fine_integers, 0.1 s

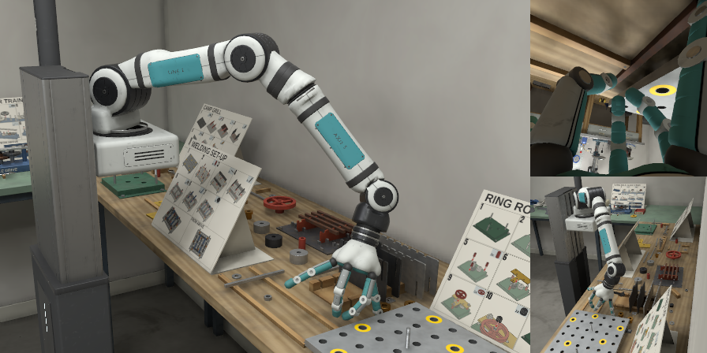R 330 -539 53, -46 -12 -88, -34 -89 30, 18, tips 0 -17 146, 105 -34 136, 10 14 146, -10 14 146, -113 -37 129. Base. Camera -383 -1405 654, 50 82 -27, 85 -52 1
32992,-53855,5314,27830,-6087,-6438,1773,0,-1666,14618,10536,-3420,13578,978,1371,14622,-1034,1361,14647,-11281,-3663,12897,0,0,0

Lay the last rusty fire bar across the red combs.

32145,-53839,5425,27833,-6085,-6412,1722,0,-1675,14619,11006,-3589,13115,977,1384,14620,-1104,1431,14610,-11196,-3613,12960,3,20,-2
